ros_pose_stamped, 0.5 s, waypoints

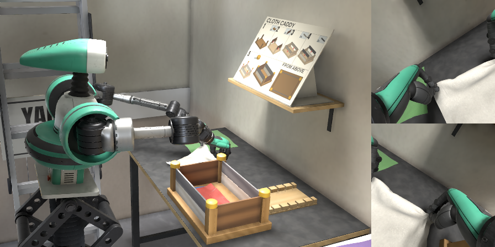R 637 49 878, 17 11 -98, 98 -2 17, 0, tips 13 40 121, 23 45 124, 4 50 122, -10 43 56, -22 42 51. L 636 236 878, 16 -11 -98, -99 -1 -16, 0, tips 12 -47 119, 22 -41 122, 6 -59 122, -10 -43 56, -22 -42 51. Base. Camera -191 -1497 1660, 37 87 -34, 92 -39 2
right_pose: {position: {x: 0.6373, y: 0.0490, z: 0.8785}, orientation: {x: 0.708, y: 0.699, z: 0.101, w: 0.021}}
right_gripper: {position: 0.0000}
right_thumb: {thumb_x: 0.0132, thumb_y: 0.0399, thumb_z: 0.1212}
right_index: {index_x: 0.0234, index_y: 0.0450, index_z: 0.1239}
right_middle: {middle_x: 0.0044, middle_y: 0.0497, middle_z: 0.1220}
right_ring: {ring_x: -0.0101, ring_y: 0.0427, ring_z: 0.0558}
right_little: {little_x: -0.0219, little_y: 0.0420, little_z: 0.0509}
left_pose: {position: {x: 0.6358, y: 0.2361, z: 0.8779}, orientation: {x: -0.705, y: 0.702, z: -0.096, w: 0.019}}
left_gripper: {position: 0.0000}
left_thumb: {thumb_x: 0.0123, thumb_y: -0.0466, thumb_z: 0.1187}
left_index: {index_x: 0.0216, index_y: -0.0413, index_z: 0.1223}
left_middle: {middle_x: 0.0061, middle_y: -0.0595, middle_z: 0.1221}
left_ring: {ring_x: -0.0101, ring_y: -0.0434, ring_z: 0.0556}
left_little: {little_x: -0.0219, little_y: -0.0418, little_z: 0.0506}
base: {forward: 0.0000, left: 0.0000, turn_left: 0.000}

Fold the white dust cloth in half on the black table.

right_pose: {position: {x: 0.6524, y: 0.0485, z: 0.8690}, orientation: {x: 0.707, y: 0.697, z: 0.114, w: 0.036}}
right_thumb: {thumb_x: 0.0192, thumb_y: 0.0674, thumb_z: 0.1066}
right_index: {index_x: 0.0170, index_y: 0.0292, index_z: 0.1150}
right_middle: {middle_x: 0.0050, middle_y: 0.0379, middle_z: 0.1157}
right_ring: {ring_x: -0.0101, ring_y: 0.0426, ring_z: 0.0558}
right_little: {little_x: -0.0213, little_y: 0.0412, little_z: 0.0515}
left_pose: {position: {x: 0.6505, y: 0.2362, z: 0.8682}, orientation: {x: -0.707, y: 0.698, z: -0.108, w: 0.034}}
left_thumb: {thumb_x: 0.0191, thumb_y: -0.0665, thumb_z: 0.1080}
left_index: {index_x: 0.0173, index_y: -0.0291, index_z: 0.1155}
left_middle: {middle_x: 0.0057, middle_y: -0.0488, middle_z: 0.1173}
left_ring: {ring_x: -0.0104, ring_y: -0.0430, ring_z: 0.0556}
left_little: {little_x: -0.0214, little_y: -0.0416, little_z: 0.0507}
base: {forward: 0.0000, left: -0.0001, turn_left: 0.000}
